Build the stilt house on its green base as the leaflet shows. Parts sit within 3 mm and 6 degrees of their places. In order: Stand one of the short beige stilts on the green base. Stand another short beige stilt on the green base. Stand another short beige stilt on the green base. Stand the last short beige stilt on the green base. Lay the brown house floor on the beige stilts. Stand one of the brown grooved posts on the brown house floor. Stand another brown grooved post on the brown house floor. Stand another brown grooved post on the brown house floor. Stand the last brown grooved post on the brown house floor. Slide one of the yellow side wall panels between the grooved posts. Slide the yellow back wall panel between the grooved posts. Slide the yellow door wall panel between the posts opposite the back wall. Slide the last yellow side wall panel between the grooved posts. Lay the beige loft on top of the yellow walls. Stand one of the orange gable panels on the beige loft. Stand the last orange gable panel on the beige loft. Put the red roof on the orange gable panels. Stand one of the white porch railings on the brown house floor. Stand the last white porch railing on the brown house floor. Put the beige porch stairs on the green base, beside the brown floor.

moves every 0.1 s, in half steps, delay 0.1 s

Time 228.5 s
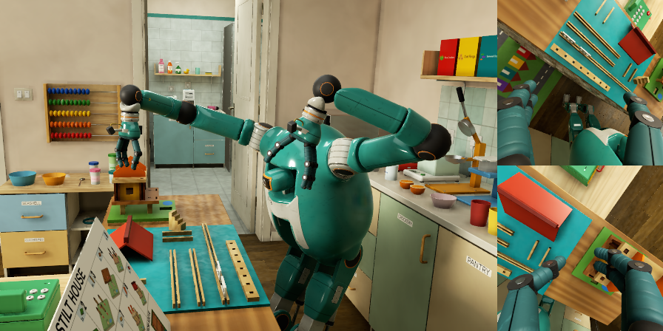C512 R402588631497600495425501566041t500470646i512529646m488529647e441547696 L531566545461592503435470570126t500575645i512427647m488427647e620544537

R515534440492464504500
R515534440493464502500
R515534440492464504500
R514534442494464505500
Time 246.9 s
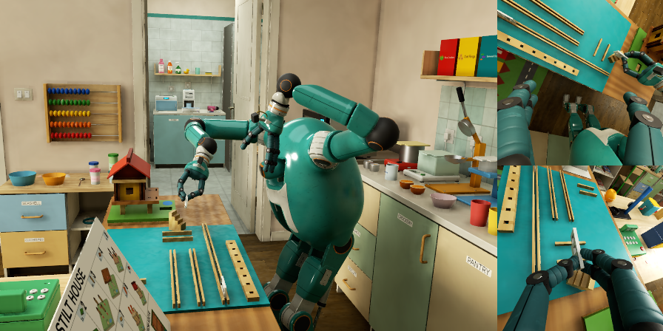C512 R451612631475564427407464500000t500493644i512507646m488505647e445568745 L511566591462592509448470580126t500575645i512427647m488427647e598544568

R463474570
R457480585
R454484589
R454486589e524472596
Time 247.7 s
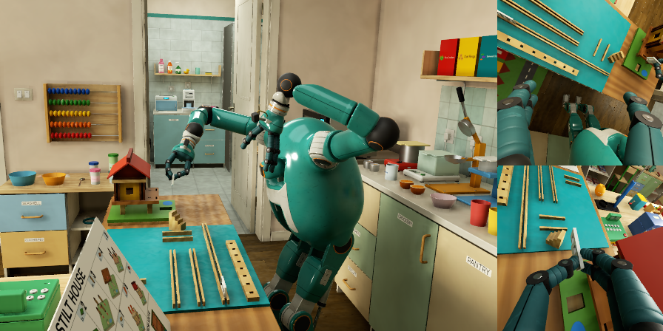C512 R433604667475564427407463500000t500493644i512507646m488505647e453556781 L511566591462592510448470580126t500575645i512427647m488427647e598544568

R452480589
R454484591
R454488589
R455502583
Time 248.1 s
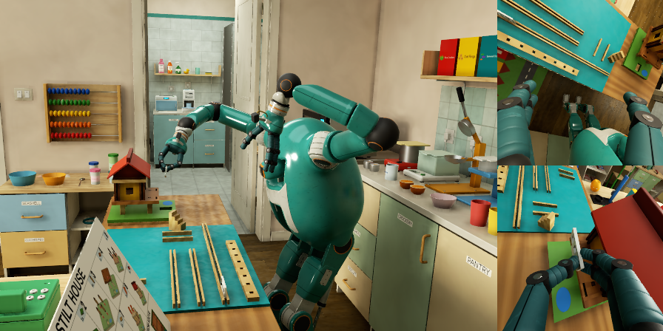C512 R423600687475564427407464500000t500493644i512507646m488505647e463553797 L511566591462592510448470580126t500575645i512427647m488427647e598544568

R463522572
R476548547
R487566521
R497564506e491512495
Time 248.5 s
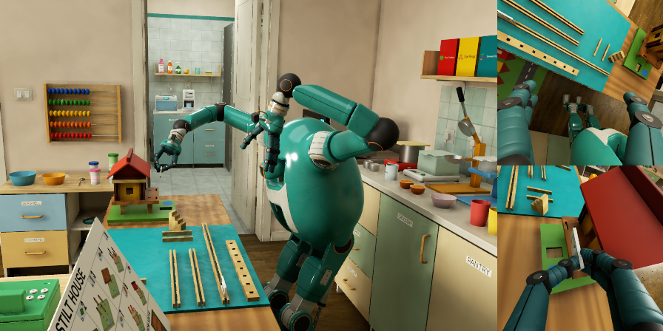C512 R416607700476564427407464500000t500493644i512507646m488505647e469554804 L511566591462592509448470580126t500575645i512427647m488427647e598544568

R500546502
R500522500
hold
hold
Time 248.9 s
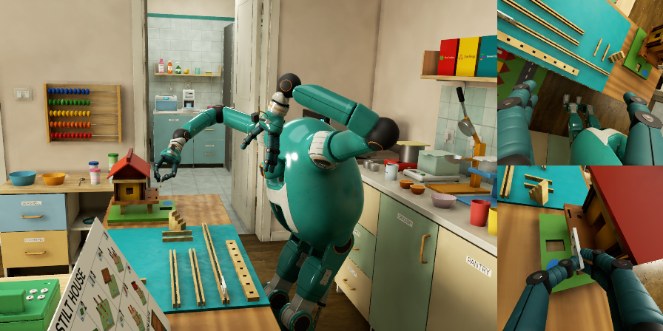C512 R416615700476564427407464500000t500493644i512507646m488505647e468557804 L511566591462592509448470580126t500575645i512427647m488427647e598544568

hold
hold
R498502498501500504500
R494504497502500512500
R493506495504500519500
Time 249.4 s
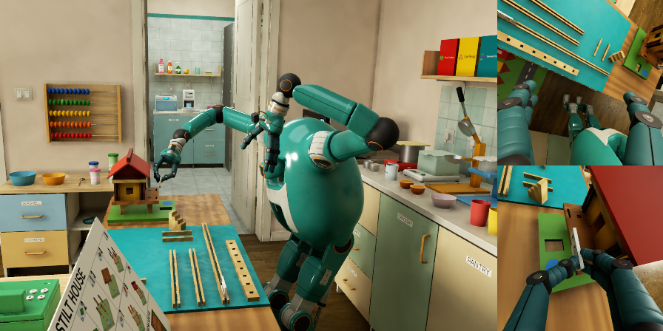C512 R415616700474564428408462499000t500493644i512507646m488505647e468557803 L511566591462592509448470580126t500575645i512427647m488427647e598544568

R495508495503500521500
R494508497502500518500
R494508499500500512500
R494508499499500508500
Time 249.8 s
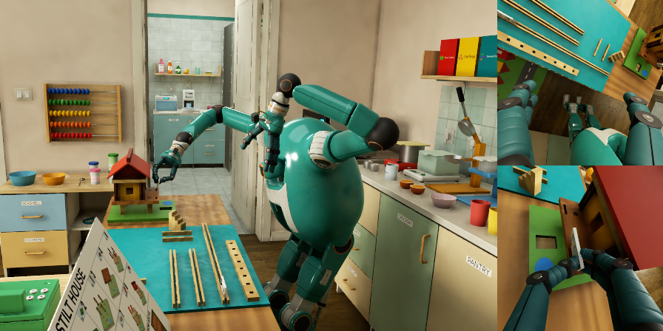C512 R414617699465561429414449498000t500493644i512507646m488505647e468557803 L511566591462592509448470580126t500575645i512427647m488427647e598544568

R496506499
R500504500500500500500
R502502500501500496500
R504500501
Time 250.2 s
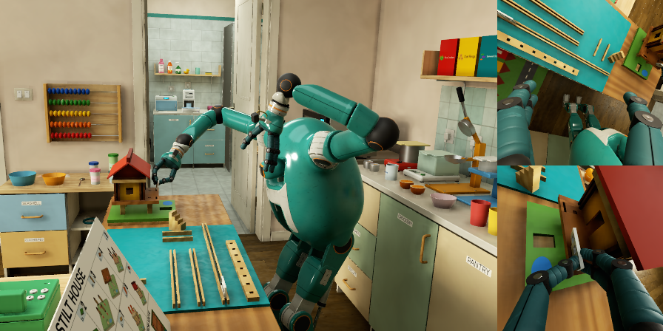C512 R413618699464560429415448498000t500493644i512507646m488505647e467558803 L511566591462592509448470580126t500575645i512427647m488427647e598544568

R504500501501500496500
R502502502503500492500t500519490i500482491m500483491
R498504500503500488500
R496506499504500484500
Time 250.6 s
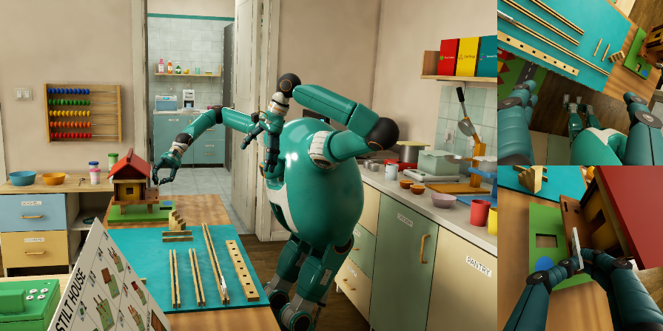C512 R414618699467563429412452498000t500493645i512507646m488505647e467557803 L511566591462592509448470580126t500575645i512427647m488427647e598544568

R492506499505500480500
R490506497505500476500
R490506497505500476500
R490504497505500480500
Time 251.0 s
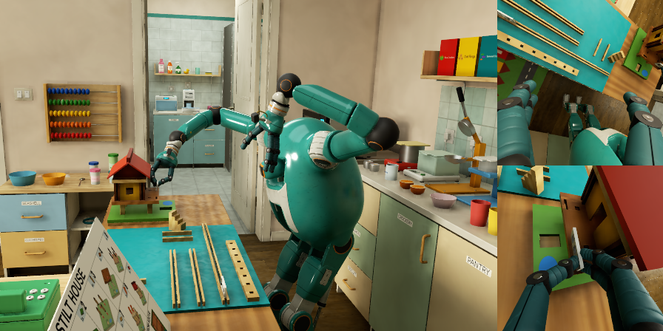C512 R412620699477569431406466497000t500493645i512507646m488505647e464558800 L511566591462592509448470580126t500575645i512427647m488427647e598544568

R494502499
R498502500501500496500
hold
hold
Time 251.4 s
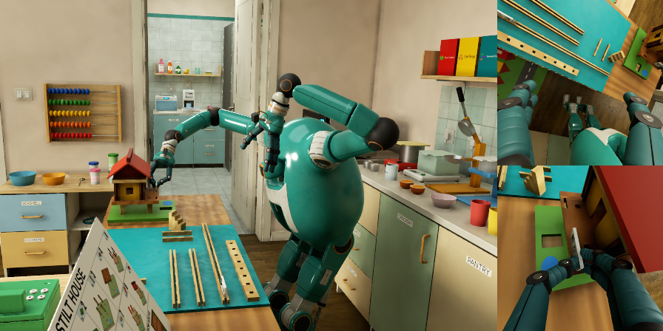C512 R411621699483572432404473496000t500493645i512507646m488505646e463560798 L511566591462592509448470580126t500575645i512427647m488427647e598544568

Rt500517491i500485492m500485492
Rt500507497i500493497m500494497
Rt500499500i500501500m500501500
Rt500498500i500502500m500502500
Rt500497500i500503500m500503500
Rt500496500i500503500m500503500
Rt500491500i500508500m500510500
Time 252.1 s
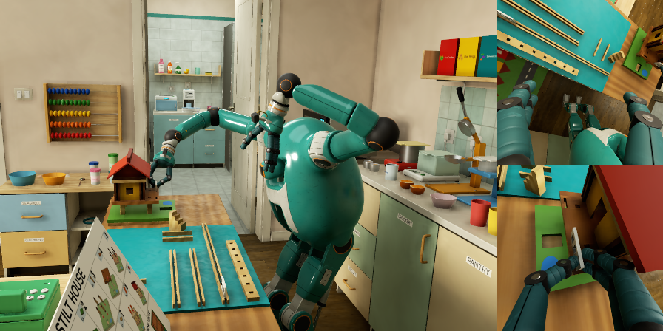C512 R411621699482572432404473496001t500490645i512510646m488508647e462560798 L511566591462592509448470580126t500575645i512427647m488427647e598544568

Rt500491500
Rt500495500i500505500
hold
hold
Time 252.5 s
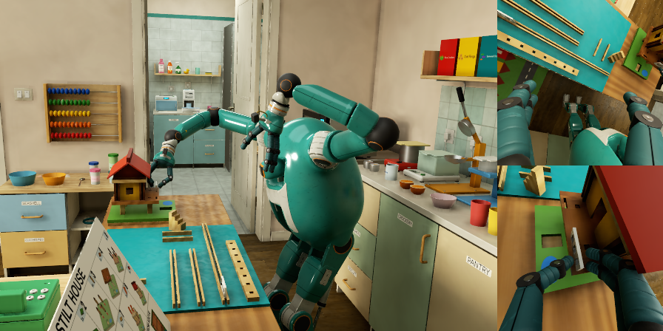C512 R411621699482572432404473496018t500481645i512517646m488517647e462560798 L511566591462592509448470580126t500575645i512427647m488427647e598544568

R501492506
R504484517
R507474525
R510470532
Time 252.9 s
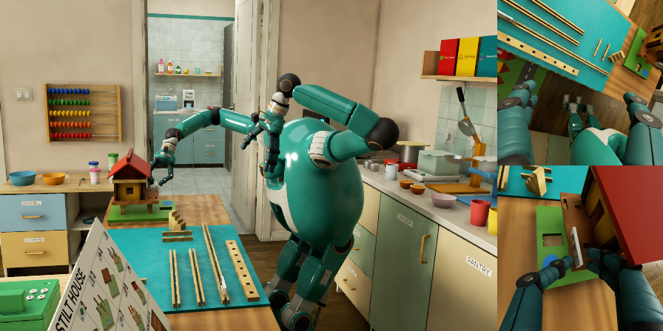C512 R412618701482572432404473496019t500481645i512517646m488518647e464559799 L511566591462592509448470580126t500575645i512427647m488427647e598544568

R509472527
R506480519
R503490510
hold
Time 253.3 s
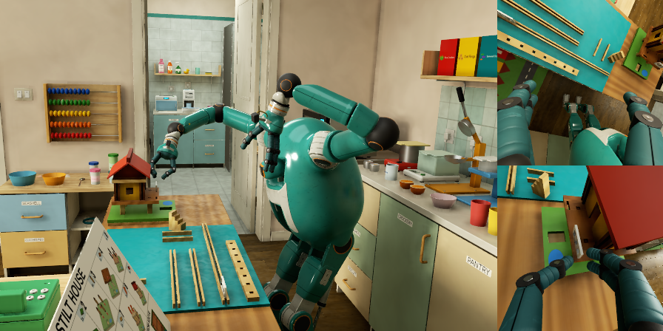C512 R413613706482572433404473496019t500481645i512517646m488518647e468556803 L511566591462592509448470580126t500575645i512427647m488427647e598544568

hold
R502486514t500499501 L499486494498496500500t500496501i500502500m500502500
R508470529 L496480485496492498500t500488501i500510500m500511500
R517450544500504498500i500501500 L490500470491482495500t500487500i500511500m500512500
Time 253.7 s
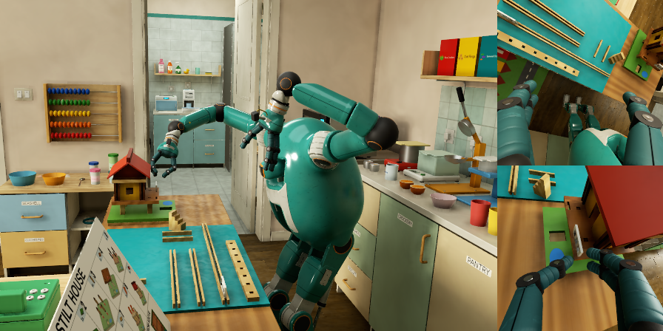C512 R414611709482572432404473496019t500481646i512517646m488518647e469555804 L510564590462592508446471579126t500573646i512429647m488429647e597544568

R526440552502508496500 L485530458485474494500t500490499i500510499m500511499
R538432549507516491500 L482546449483470494500t500493499i500510499m500510499
R548432538510522485500 L482550447483470492500t500495500i500511500m500511500
R549434530510526483500 L483550445483470492500t500495500i500512500m500512500
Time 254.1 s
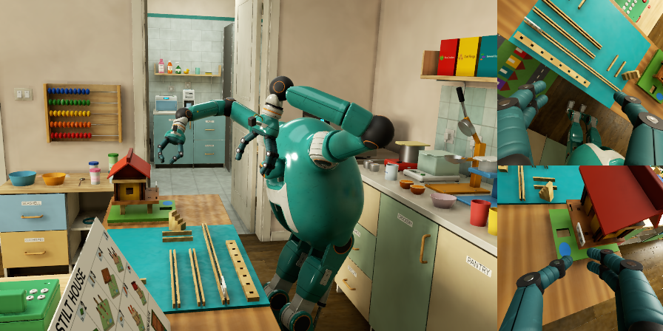C512 R421597719480575437403477504020t500480646i512518646m488518647e480549812 L507571580467594491430482570098t500559645i512444647m488444646e594543567

R547440528512528483500 L481550445483468494500t500494500i500512500m500512500
R549440526512528483500 L481550447483468494500t500492500i500512500m500512500
R549440526512528481500 L481550447483470492500t500492500i500512500m500512500
R549438526512528481500 L481550445483468492500t500491500i500512500m500512500
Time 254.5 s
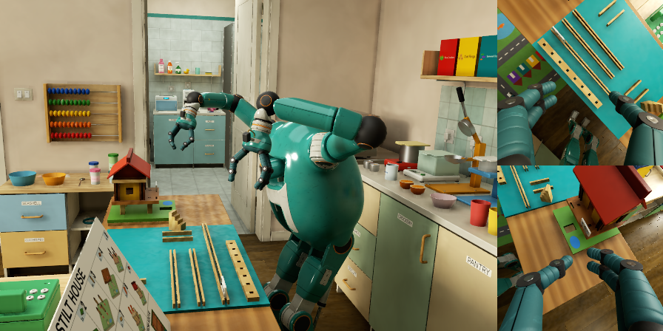C512 R431584725477582448404488524020t500480646i512518646m488518647e488545815 L503582568477594473415494553076t500551646i512458647m488458647e588543566

R549440524510528483500 L481550445483468494500t500491500i500512500m500512500
R549440524510528483500 L481550447481468494500t500491500i500512500m500512500
R547440524512528481500 L481548447481470492500t500490500i500512500m500511500
R545446524512526481500 L481550445483470492500t500488500i500505500m500505500e446504497
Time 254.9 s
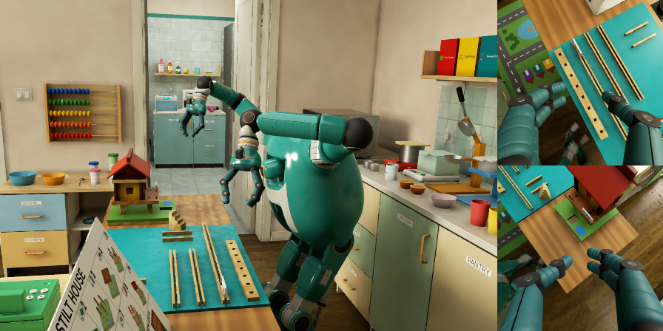C512 R442570731477589460410497544020t500480646i512518646m488518647e490543816 L499593556491590457405505531051t500540646i512472647m488473647e579544564

R540456521510524483500 L481550445483468494500t500488500i500504500m500504500
R528484516507516489500 L479548445483468494500t500488500i500502500
R515512506503508494500 L481550447483470494500t500498499i500505499m500504499
R504516501 L481552447483470492500t500491497i500509497m500509497
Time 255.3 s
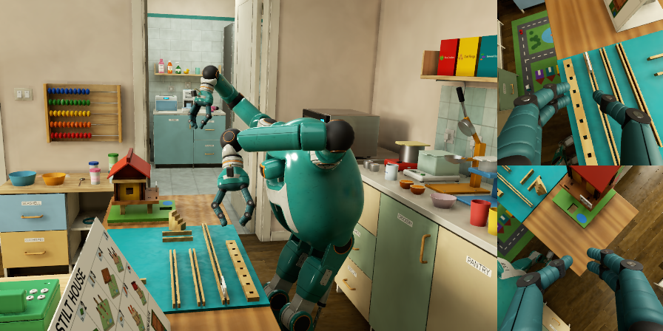C512 R449564735481593469418502557020t500480646i512518646m488518647e488542814 L495604543508584447401513506031t500526646i512478647m488478647e566546563

R500508500 L481550445481470492500t500497500i500502500m500501500
L479550443481470494500t500490498i500504499m500504499
R500500500 L479550445483470494500t500500502i500496502m500496502
L481552447485470494500i500496501
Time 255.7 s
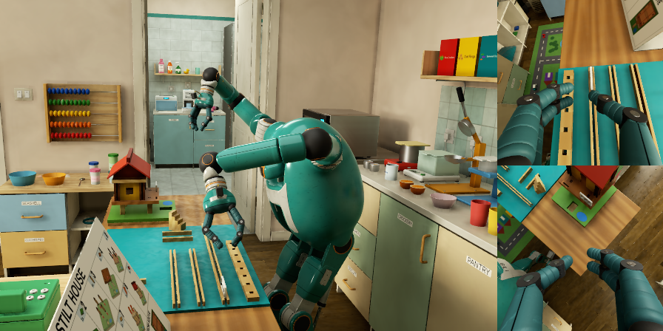C512 R450566735481593469418502557020t500480646i512518646m488518647e489543815 L492615531526576440404518481020t500520644i512483645m488483645e551552564

L484552454485474494500t500503501m500496501
L490548470490484497500
L494540487494494499500t500501500
L499522496
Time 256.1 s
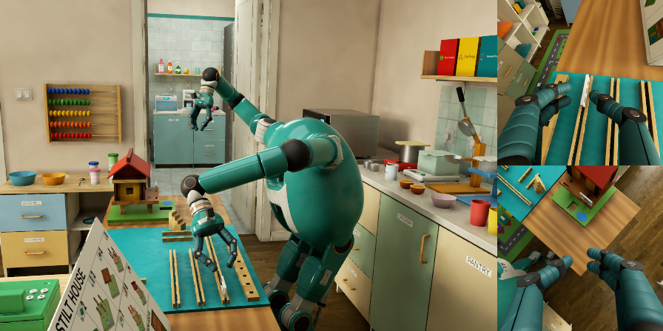C512 R450566735481593469418502557020t500480646i512518646m488518647e489543815 L489625523539569439409519464026t500522645i512479647m488479647e537561568

L500508500
hold
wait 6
L500500498
hold
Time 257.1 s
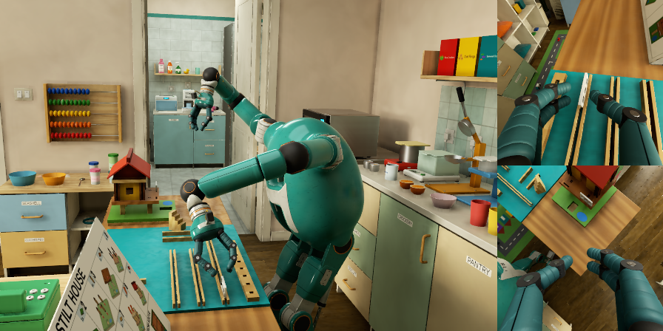C512 R450565735481593469418502557020t500480646i512518646m488518647e489543815 L489627522539569439409519464027t500523646i512479647m488478647e536563568

hold
hold
L502516498502500498500t500495500i500505500m500505500
L502532498504498499500
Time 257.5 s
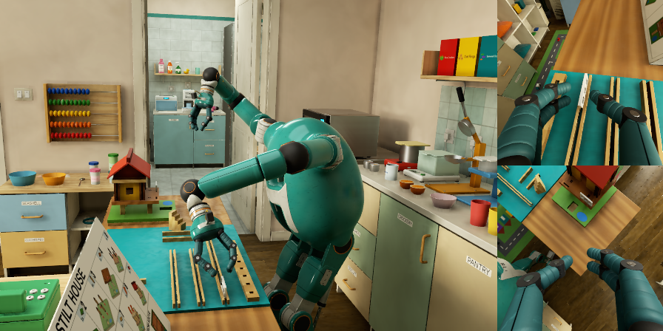C512 R450565735481593469418502557020t500480646i512518646m488518647e489543815 L489627522539569439409519464027t500523646i512479647m488479647e536563568

L502538498504498501500t500495500i500505500m500505500
L500532498t500495500i500505500m500505500
L500518500t500495500i500505500m500505500
Lt500495500i500505500m500505500
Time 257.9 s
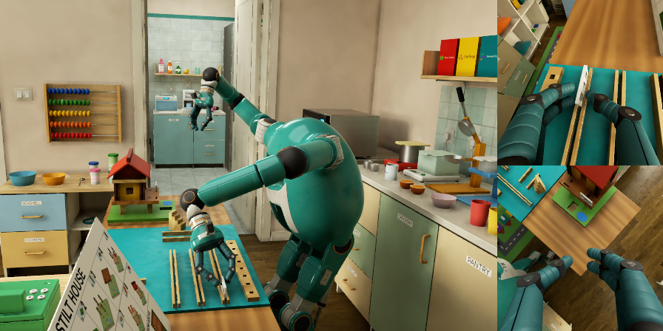C512 R450565735481593469418502557020t500480646i512518646m488518647e489543815 L489635522539570441409520463014t500516646i512485647m488485647e535567569

Lt500495500i500505500m500505500
Lt500495500i500505500m500505500
Lt500495500i500505500m500505500
Lt500495500i500506500m500505500
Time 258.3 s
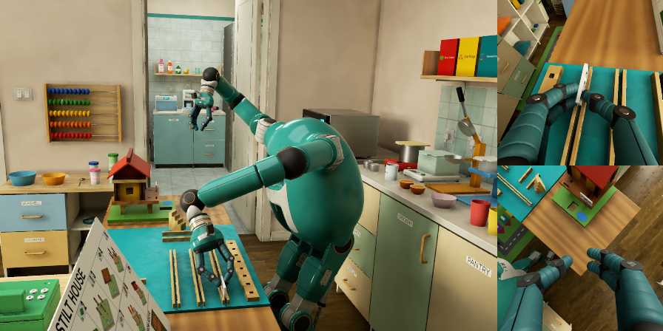C512 R450565735481593469418502557020t500480646i512518646m488518647e489543815 L489635522539570441409520463003t500510646i512490647m488490647e535567569

Lt500496498i500504498m500504498
Lt500487493i500510495m500510495
Lt500480487i500516491m500516491
L500500498t500478487i500517491m500517491
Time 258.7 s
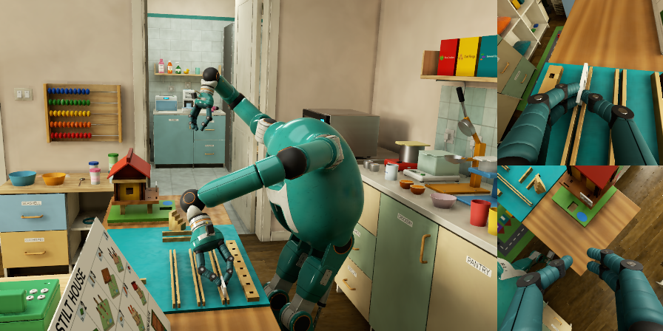C512 R450565735481593469418502557020t500480646i512518646m488518647e489543815 L489635522539570441409520463000t500508645i512492647m488492646e535567569

Li500517491
Lt500481489
Li500518491
hold
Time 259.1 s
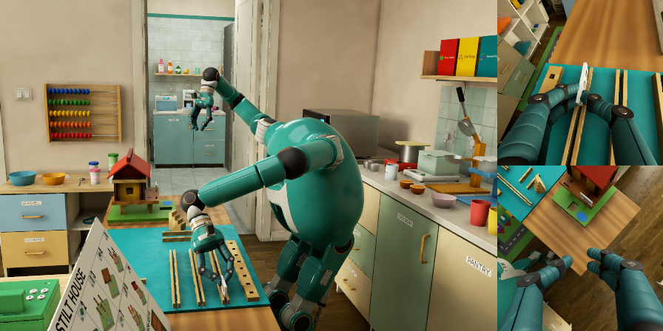C512 R450565735481593469418502557020t500480646i512518646m488518647e489543815 L489635522539570441409520463000t500506644i512493646m488493646e535567569

L498498502
L498484502
L498468502
L495456509502506500500
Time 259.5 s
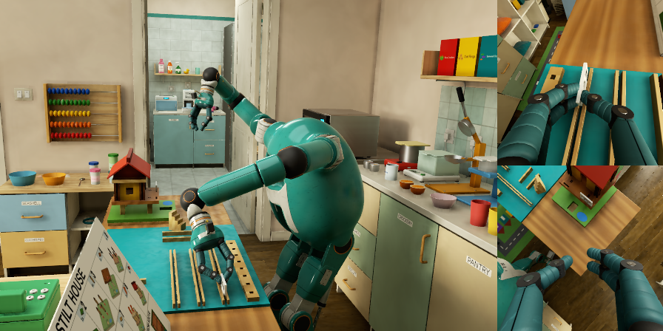C512 R450565735481593469418502557020t500480646i512518646m488518647e489543815 L489633522539570441409520463000t500506644i512493646m488493646e535567569

L491456521506512499500
L485470536510522497500
L480482548512530498500
L477490556512536498500e519474496
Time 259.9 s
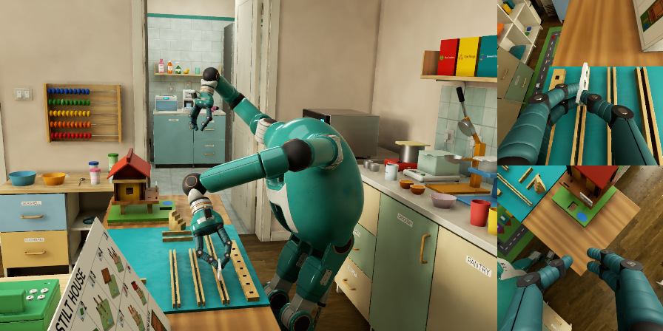C512 R450565735481593469418502557020t500480646i512518646m488518647e489543815 L486625528532573440405522476000t500506644i512493646m488494645e538561568

L477490556512536498500
L477490556514534498500
L477490556515534496500
L475490553513536496500
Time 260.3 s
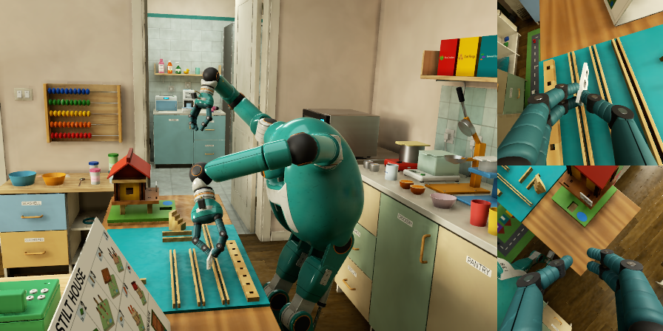C512 R450566735481593469418502557020t500480646i512518646m488518647e489542815 L481623540517578440403525505000t500506644i512493646m488494645e541556567

L475490553512536498500
L477490554514534498500
L477490554514534498500
L475490553512534498500
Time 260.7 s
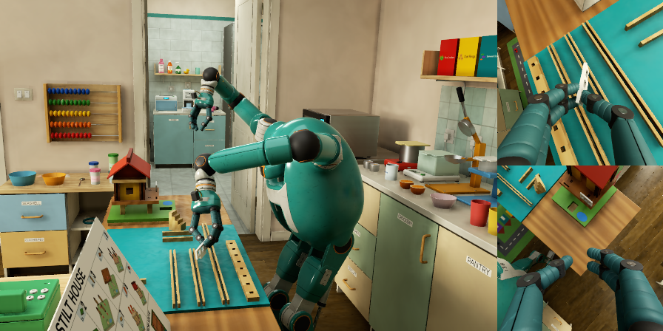C512 R450565735481593469418502557020t500480646i512518646m488518647e489542815 L475621552504584445409525533000t500506644i512493646m488494645e543554567

L475490553512536498500
L475490553513536496500
L475490553514536498500e498488504
L475490553514534498500
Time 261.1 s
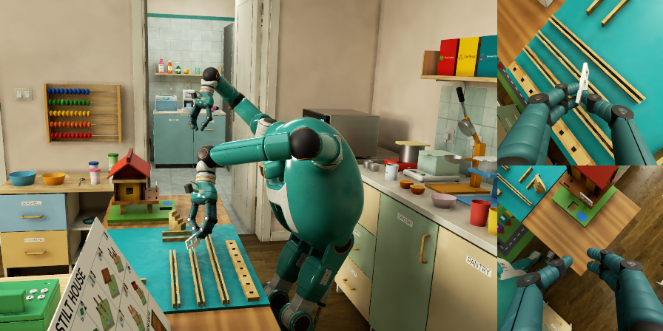C512 R450565735481593469418502557020t500480646i512518646m488518647e489542815 L469619564492588454422523558000t500506644i512493646m488494645e543553567

L475490551512534498500
L475490551513536496500
L475490551513536496500
L473490551512534498500
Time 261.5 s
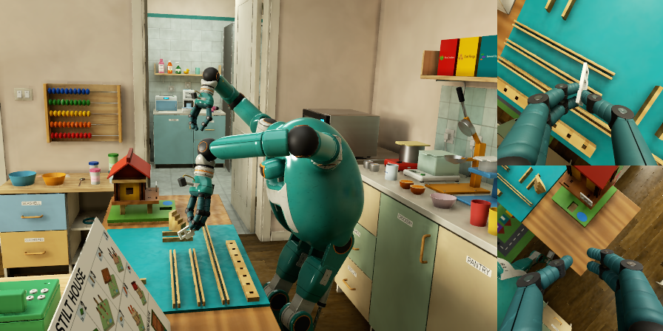C512 R450565735481593469418502557020t500480646i512518646m488518647e489543815 L464617575483592466441518578000t500506644i512493646m488494645e542551568

L473490553514536498500
L475490553512536498500
L475490553510536499500t500482490i500519490m500515493
L475492555507536505500
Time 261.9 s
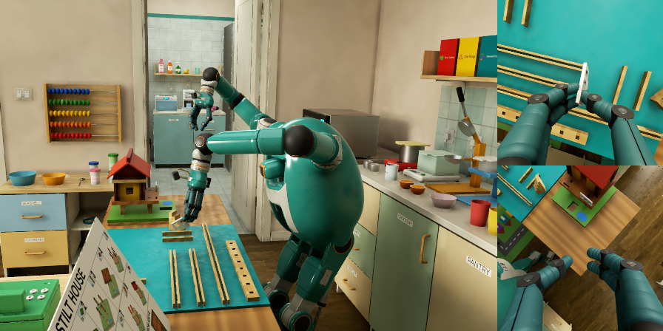C512 R450565735481593469418502557020t500480646i512518646m488518647e489543815 L458614587478595479464512593000t500506644i512493646m488494645e539551569

L475492553505536511500e496496503
L477492552502534512500
L477490552500534514500
L477494554500536516500
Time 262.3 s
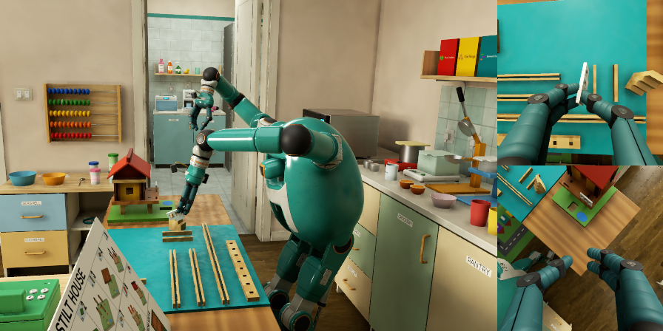C512 R450565735481593469418502557020t500480646i512518646m488518647e489542815 L452612599467594489489508599000t500506644i512493646m488494645e537551570

L475492551500536516500
L475490551500534516500
L477492552500534514500
L477492552498534514500
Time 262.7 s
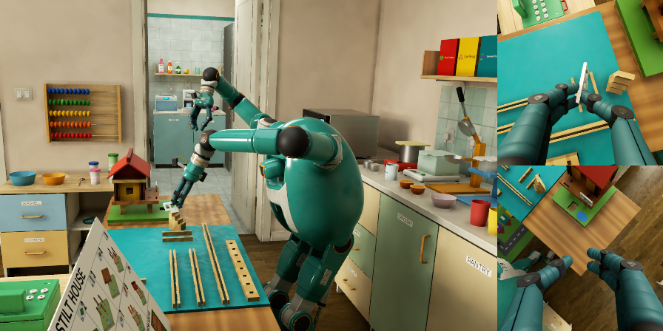C512 R450565735481593469418502557020t500480646i512518646m488518647e489542815 L447610611454589499515509599000t500506644i512493646m488494645e536552570

L475492551498534516500
L475492551500536516500
L475492551500536514500e487504506
L476492549500534514500
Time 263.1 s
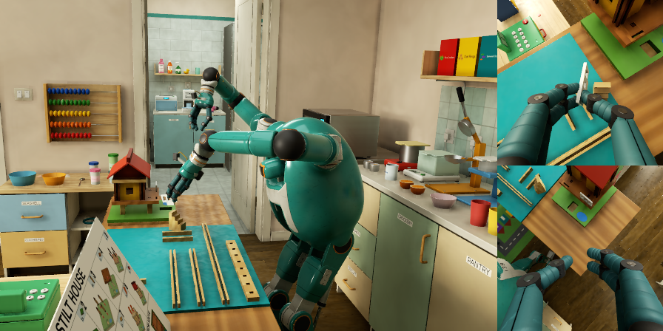C512 R450565735481593469418502557020t500480646i512518646m488518647e489542815 L441609622446583511539513591000t500506644i512493646m488494645e533554571

L475490551500536516500
L475492551500536514500
L475492551500534514500
L475492551500534516500
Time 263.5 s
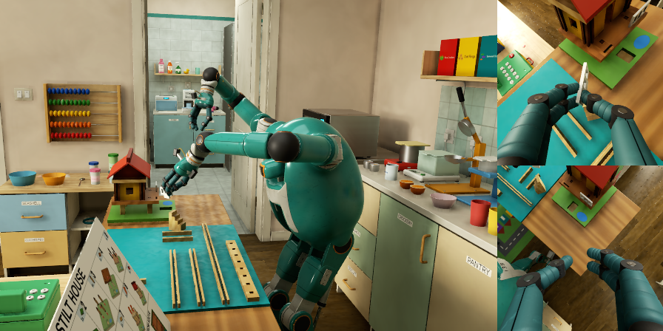C512 R450565735481593469418502557020t500480646i512518646m488518647e489542815 L436606634442578526560518578000t500506644i512493646m488494645e529556573

L475492551500534516500
L475492551500536514500
L473492551500536514500
L473492551500534516500
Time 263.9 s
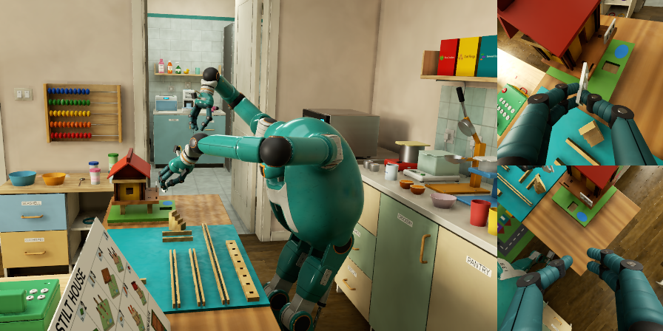C512 R450565735481593469418502557020t500480646i512518646m488518647e489542815 L430604646443571541576526559000t500506644i512493646m488494645e524560576

L476498549500534514500
L476516545500532514500
L481540538500526512500
L489548523501514506500e484534512
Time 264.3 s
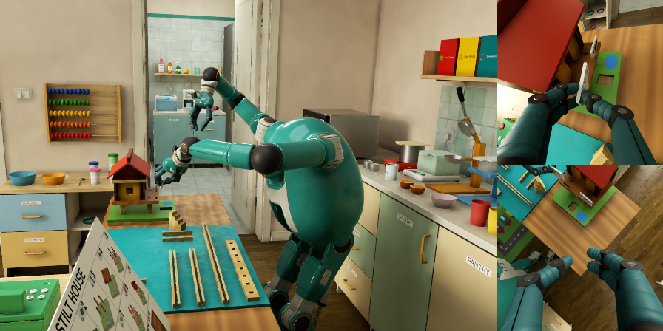C512 R450565735481593469418502557020t500480646i512518646m488518647e489542815 L425606656448565554585535540000t500506644i512493646m488494645e517567581

L497542508500506502500
L500526500t500482491i500520489
hold
hold
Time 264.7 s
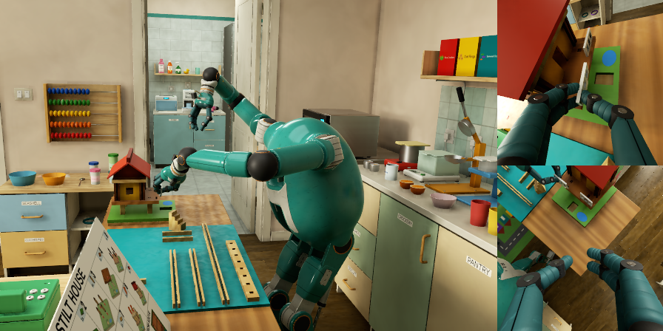C512 R450565735481593469418502557020t500480646i512518646m488518647e489543815 L424614658449565557586536536000t500506644i512493646m488494645e515573583

hold
hold
L498500500499500504500
L494502499499502510500
L492506499496504514500
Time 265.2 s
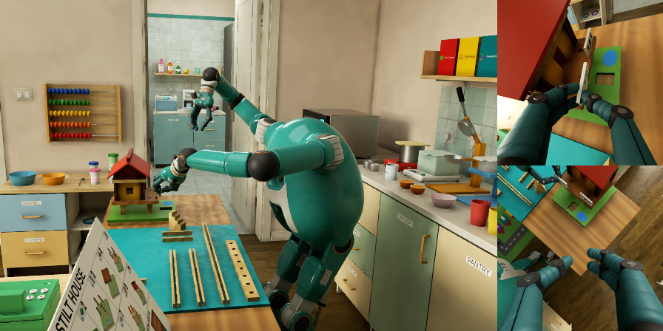C512 R450565735481593469418502557020t500480646i512518646m488518647e489543815 L424614658448564557585538536000t500506644i512493646m488494646e515573583

L490504499496504516500
L492506499496502514500
L494508499497500510500
L494508499499500506500
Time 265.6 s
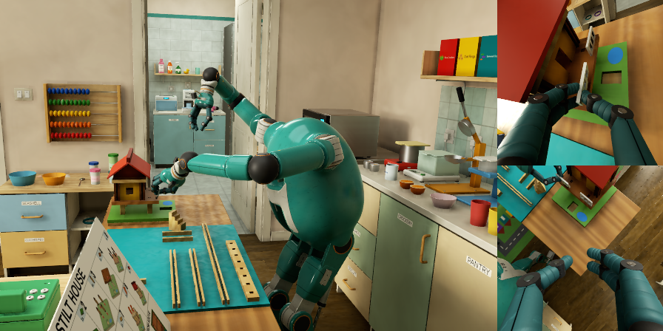C512 R450565735481593469418502557020t500480646i512518646m488518647e489543815 L422615658443560556582548532000t500506644i512493646m488494646e516575582

L496506499
L500504500
L502502500500500498500
L504502501501500496500
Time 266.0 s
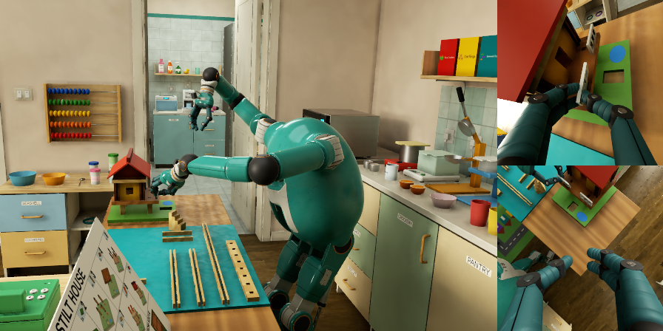C512 R450565735481593469418502557020t500480646i512518646m488518647e489543815 L421616658442559556581549532000t500506644i512493646m488494646e516576582

L504500501501500496500
L502502500501500492500
L498504500502500488500
L494506499504500484500
